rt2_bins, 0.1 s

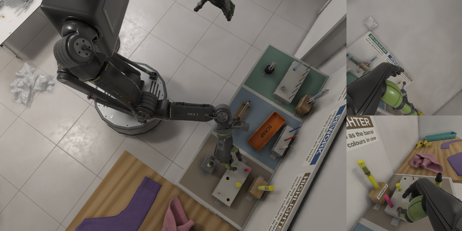R 655 -411 64, 68 -26 -68, -35 -94 0, 15, tips 15 26 124, 15 69 125, 6 43 74, -10 40 66, -21 39 60. L 438 69 325, -11 -99 13, -98 8 -18, 96, tips 15 12 123, 21 -106 124, 4 -106 125, -13 -107 122, -28 -104 102. Base. Camera 421 -550 1061, -6 27 -96, 98 20 0

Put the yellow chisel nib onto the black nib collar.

0 128 128 128 128 128 128 216 128 128 128 128 128 128 128 128 128 128 128 128 128 128 128 128 128 128 128 128 128 0 128 128 128 128 128 128 128 128 128 128 128 128 128 128 128 128 128 128
